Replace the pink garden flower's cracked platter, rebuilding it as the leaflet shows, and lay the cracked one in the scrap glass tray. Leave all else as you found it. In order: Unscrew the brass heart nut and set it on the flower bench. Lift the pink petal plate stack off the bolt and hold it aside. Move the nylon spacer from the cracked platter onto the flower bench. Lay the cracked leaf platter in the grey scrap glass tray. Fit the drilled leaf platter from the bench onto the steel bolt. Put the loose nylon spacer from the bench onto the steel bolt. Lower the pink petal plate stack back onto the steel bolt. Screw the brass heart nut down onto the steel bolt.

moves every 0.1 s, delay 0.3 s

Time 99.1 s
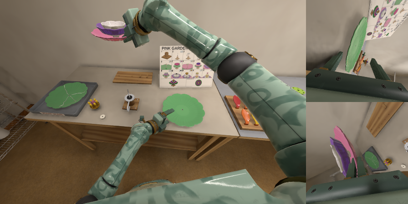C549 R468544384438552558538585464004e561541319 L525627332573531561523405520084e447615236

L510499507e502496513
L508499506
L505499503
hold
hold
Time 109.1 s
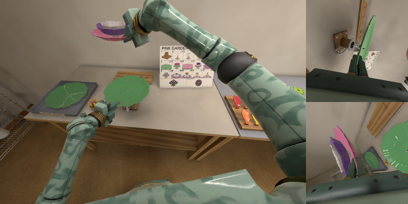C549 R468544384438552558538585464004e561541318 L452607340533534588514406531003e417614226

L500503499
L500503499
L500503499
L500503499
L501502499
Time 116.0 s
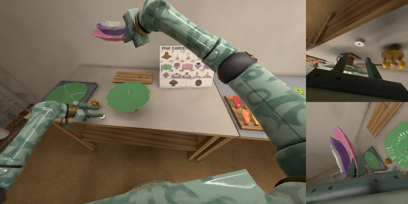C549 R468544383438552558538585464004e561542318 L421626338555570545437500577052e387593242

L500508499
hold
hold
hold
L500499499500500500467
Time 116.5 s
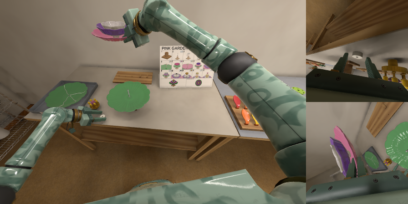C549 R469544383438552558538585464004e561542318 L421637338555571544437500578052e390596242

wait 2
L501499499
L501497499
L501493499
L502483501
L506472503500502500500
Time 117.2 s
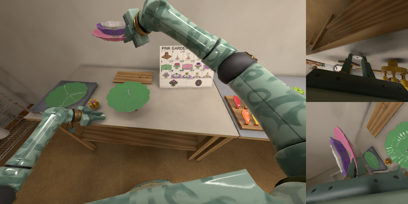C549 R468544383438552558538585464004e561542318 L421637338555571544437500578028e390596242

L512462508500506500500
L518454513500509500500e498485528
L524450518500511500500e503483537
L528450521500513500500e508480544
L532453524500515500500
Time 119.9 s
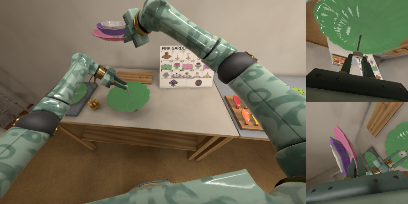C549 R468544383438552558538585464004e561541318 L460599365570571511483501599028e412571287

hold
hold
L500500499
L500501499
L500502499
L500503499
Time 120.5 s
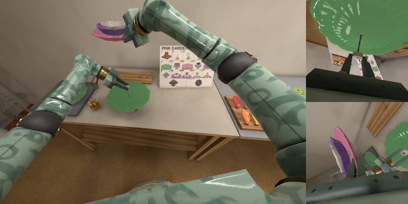C549 R468544383438552558538585464004e561541318 L461601365570571511483501599028e414571288

L500504499
L500505498
L500506498
R501498498 L500499499
R501498499
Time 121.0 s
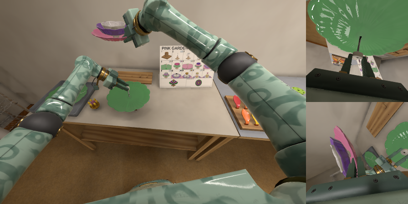C549 R468544383438552558538585464004e561542318 L461602365570570512483501599028e414572288

L501497499500500500490
hold
hold
hold
L500498499
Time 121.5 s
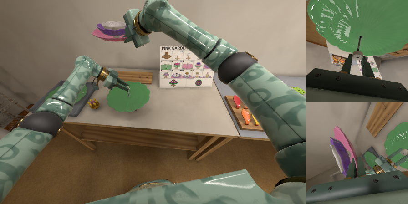C549 R469544383438552558538585464004e561542318 L461602365570570511483501599027e414572287

L500497499
L500496498
L500496498
L499497498
hold
hold
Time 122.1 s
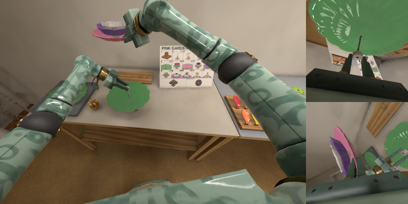C549 R469544383438552558538585464004e561542318 L461601365570570511483501599027e414572287

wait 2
L500501499
L500502499
L501504498
L501504498
L500505499
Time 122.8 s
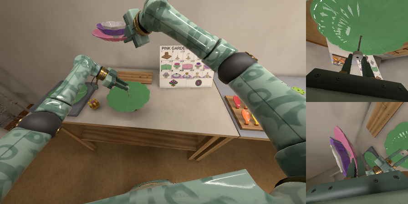C549 R469544383438552558538585464004e561542318 L461601365570570511483501599027e413572287

L500505499
R501498499 L500499499
hold
hold
R500496498 L501499498
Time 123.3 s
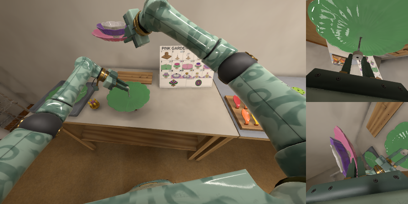C549 R469544383438552558538585464004e561542319 L461603365571570512483500599027e414572287

hold
R500496498
hold
L500498499
hold
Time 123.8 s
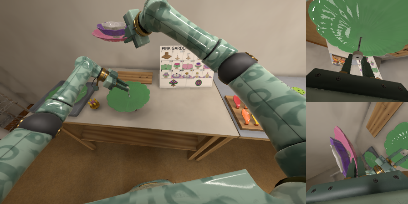C549 R469544383438552558538585464004e561542318 L461603365570570511483501599027e414572287

L500497499
L501496499
L502496499
L503497499
hold
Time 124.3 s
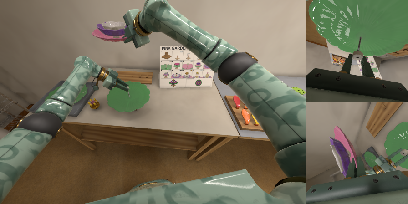C549 R469544383438552558538585464004e561542318 L461602365570570511483501599027e414572287

hold
L501499499
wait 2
L500499499
L500501499
L500502499
L500504499
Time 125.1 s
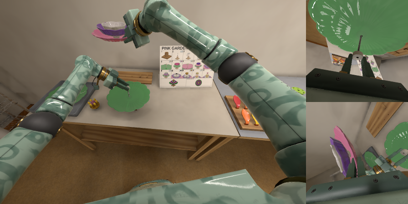C549 R469544383438552558538585464004e561542318 L462602365570570511483501599027e414572288

L500504499
L501505498
L501505498
L500505499
R501497498 L500499499
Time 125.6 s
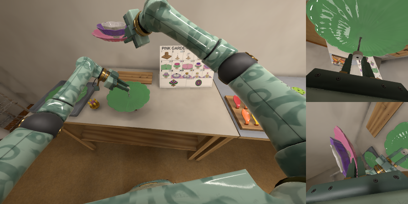C549 R469544383438552558538585464004e561542318 L462604365570570511483501599027e414572287

hold
hold
hold
hold
hold
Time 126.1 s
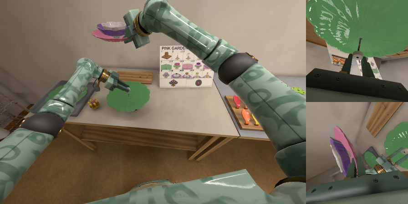C549 R469544383438552558538585464004e562542318 L462604365570570511483501599027e415573287

hold
hold
L501499499
L501500499
L501501499
L501504498
L501506498
R501498499 L500499499
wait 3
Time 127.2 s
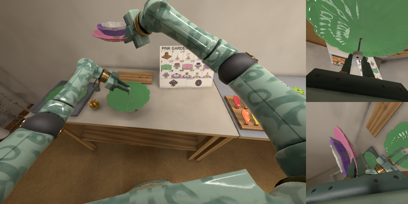C549 R469544383438552558538585464004e561542319 L462605365571570512483500599027e415573287

hold
R500496498
L501499499
hold
L502499498
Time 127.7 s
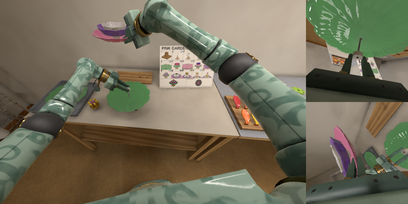C549 R469544383438552558538585464004e562542318 L462605365570570511483501599027e415573287

L502501498
L501503499
L501505499
R501498499 L501499499
R501498499
hold
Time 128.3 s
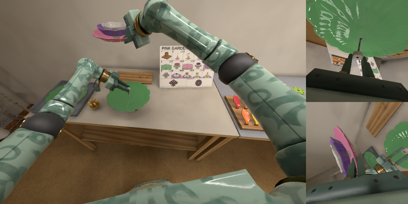C549 R469544383438552558538585464004e562542319 L462605365570570512483500599027e415573287

hold
hold
hold
hold
hold
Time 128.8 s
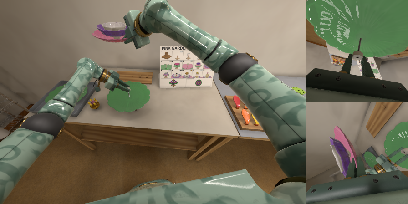C549 R469545383438552558538585464004e562542318 L462605365570570511483501599027e415573287

L500499499
L500500499
L500502499
L500504499
L500507499
R501498499 L500499499500500500500
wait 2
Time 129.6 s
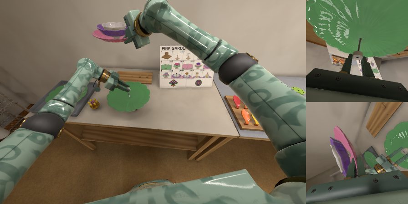C549 R469544383438552558538585464004e562542319 L462605365571570512483500599027e415573288

hold
hold
hold
L501499499500500501500
hold
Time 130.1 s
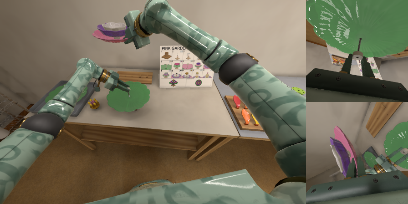C549 R469545383438552558538585464004e562542318 L462605365570570512483501599027e415573287

hold
L501500499
L501502500
L500504500
L500505499
R501498499 L500499499
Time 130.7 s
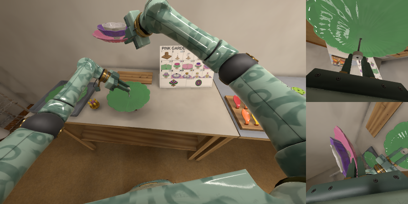C549 R469545383438552558538585464004e562542318 L462605365570571511483500599027e415573287

L501499499
hold
hold
hold
hold
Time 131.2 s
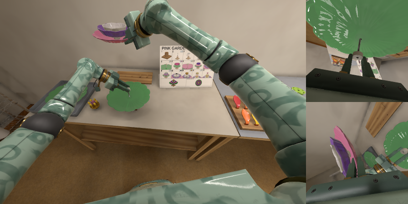C549 R469545382438552558538585464004e562543318 L462605365570571511483501599027e415573287

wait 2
L500499498
L500500498
L500502498
L500504499
L500507499
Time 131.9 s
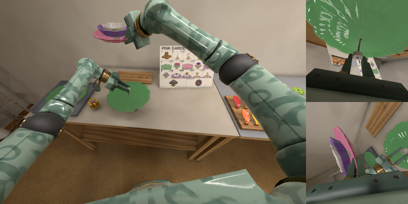C549 R469545382438552558538585464004e562543318 L462605365570571511483501599027e415573287

R501498499 L500499499
hold
hold
hold
hold
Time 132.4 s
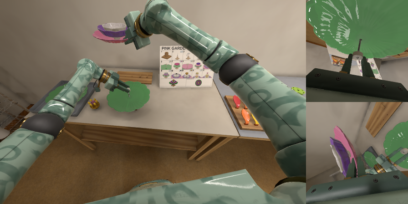C549 R470545382438552558538585464004e562543318 L462605365570571512483500599027e415573287

hold
hold
L501499498500500502500
L501499498500500504500
L501500499499500507500
L501500499498500509500
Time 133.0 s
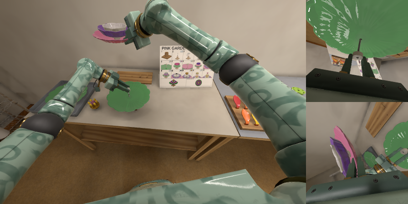C549 R470545382438552558538585464004e563543318 L462605365569571511483501599027e415573287

L501500499498500510500
L501499499499500509500
L501499498499500507500
L500499499500500506500
L500501499
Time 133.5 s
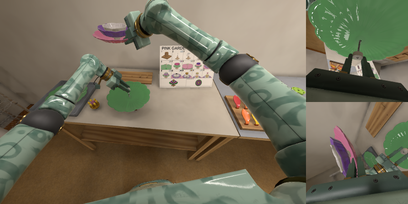C549 R470545382438552558538585464004e562543318 L462606365559580509483501599027e416570289

L500503499500500501500
L500505498
L500505498
L500505499
L500505499
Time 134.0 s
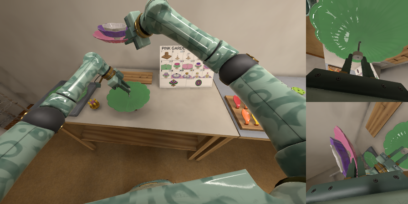C549 R470545382438552558538585464004e562543318 L462607365554584509483500599027e417569290

L501505499
L501504499
L500504499
L500505499
L500505499
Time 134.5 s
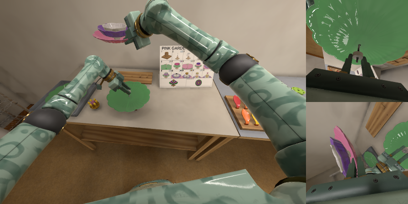C549 R470545382438552558538585464004e563543318 L462610365554584509483500599027e418570290

L501505499
L501505499
L501505499
L500505499
L500505498
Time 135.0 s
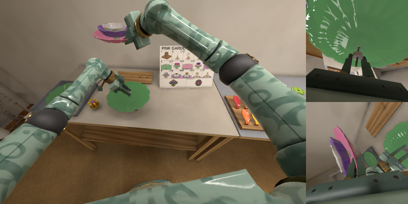C549 R470545382438552558538585464004e563543318 L462613365554584509483500599027e418571289

L500505499
L500504499
L501504499
L501505499
L500505499
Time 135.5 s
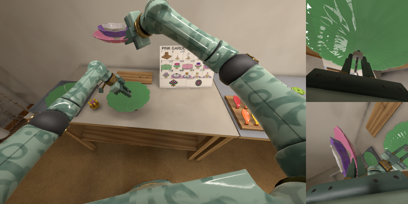C549 R470545382438552558538585464004e563543318 L462616365554584509483500599027e419572289

L500505499
L500505499
R501497498 L500499499
hold
L500499499
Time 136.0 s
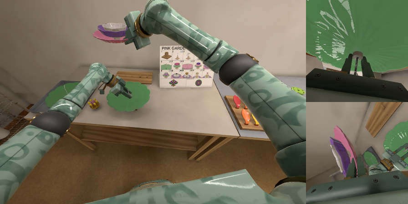C549 R470545382438552558538585464004e563543318 L462619365554584509483500599027e420573289

hold
hold
hold
L501499499500500500523
hold
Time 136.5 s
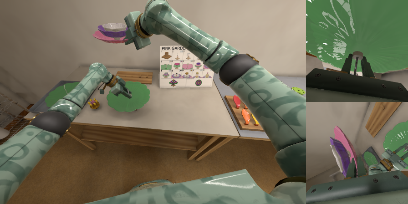C549 R470545382438552558538585464004e563543318 L462618365554584509483500599027e420573289

hold
hold
hold
L500497498
L500494498
L499489498
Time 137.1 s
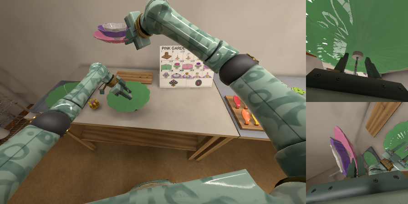C549 R470545382438552558538585464004e563543318 L463619365554584509483500599050e420573289

L498482499
L495475498
L490472497
L481474495500502502500
L472480494501505505526
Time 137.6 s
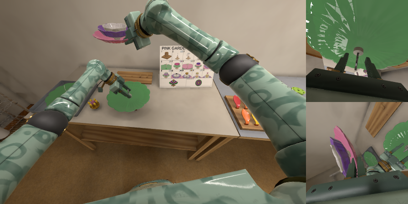C549 R470545382438552558538585464004e563543318 L462613365554584509483500599050e418572289

L460491493501509510500
R500497499 L450500492501513514500
R501501497502499502500 L443507491502515517500
R502506494502498502500 L439511490502516519500
R504513490502496502500 L438513490502517520500
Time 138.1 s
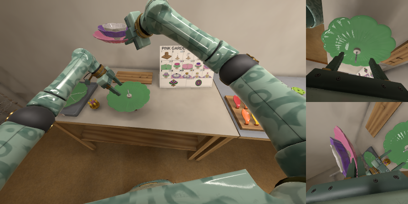C549 R470545382438552558538585464004e563543318 L447604362546589506492498600076e411566289

R506520487502493501500 L438512491502517519500
R508528485502492501500 L442510493502516518500
R508531484502492502500 L448509493502514517500
R508532482502491502500 L462506495502510512500
R508531482501491501500 L477503496501506508500
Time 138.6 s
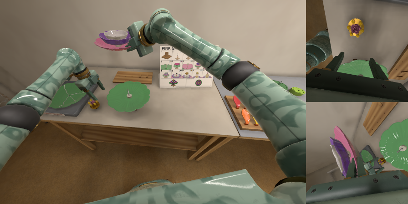C549 R471553378433552553541585467004e567548318 L416610358516599499523497597076e404562287

R508531482501492501500 L490501498
R509532483501492502500
R509532483502491502500
R508531483502491502500 L501499499501500500500
R507531483501492502500
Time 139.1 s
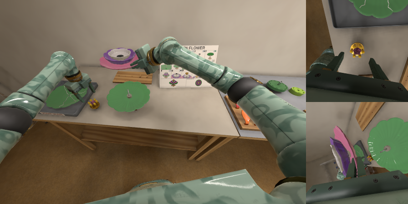C549 R475572369426552542546585475004e576559314 L401613356500600500536500593076e400562285

R508532484501493501500
R507532487501494501500
R505530491501496502500
R502522495501498502500 L500499499
R501512497
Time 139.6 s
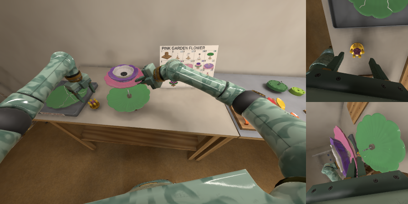C549 R479590361420553529550585483004e583569308 L401613356500600500536500593076e399562284

R500503498
hold
hold
hold
hold
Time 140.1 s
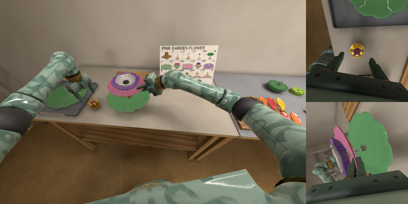C549 R480599359420553527551585484004e584574305 L401613356500600500536500593076e399562284

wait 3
R500497498
R500498498501500503500
R500499498
R501499498501500503500
R501499498501500504500
R501500498
R500501498
R500502498
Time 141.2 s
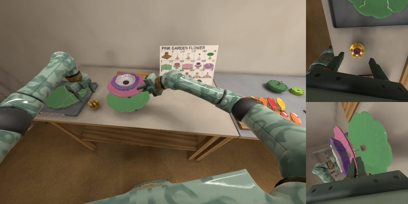C549 R480600359419552527550585484004e584575305 L401613356500600500536500593076e399562284

R500502498
R500503499
R500503499501500503500
R500503499
R501502498
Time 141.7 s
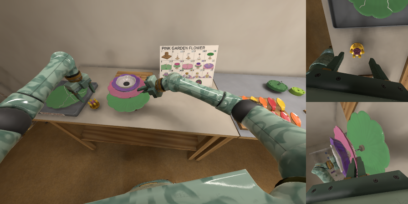C549 R480602358419551527549586485004e584576304 L401613356500600500536500593076e399562284

R501502498
R500503499
R500503499
R500503499
R501502499
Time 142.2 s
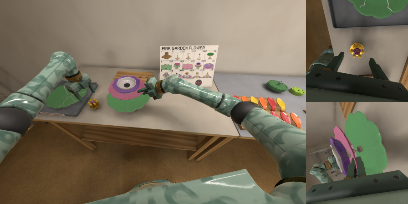C549 R480605358418551527549586485004e584578303 L401613356500600500536500593076e399562284

R501502498
R500503498
R500503499
R500503499
R501502499
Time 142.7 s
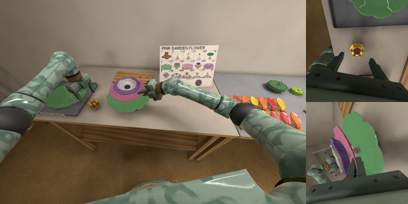C549 R480608358418551527549586485004e584579302 L401613356500600500536500593076e399562284

R501503498
R500502499
R500503499
R500502499
R501503498
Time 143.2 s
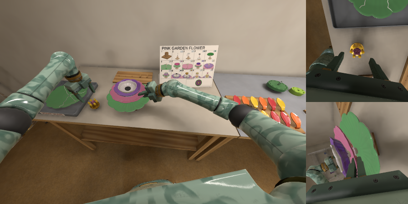C549 R480611358418551527549586485004e583581302 L401613356500600500536500593076e399562284

R501503498
R501503499
R500502499
R500502499
R501504498
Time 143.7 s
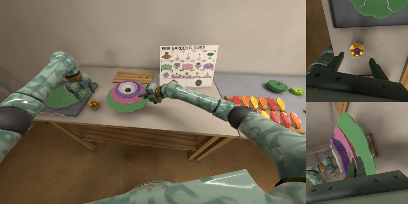C549 R480615358418551527548586485004e583582301 L401613356500600500536500593076e399562284

R501497499
hold
hold
hold
hold
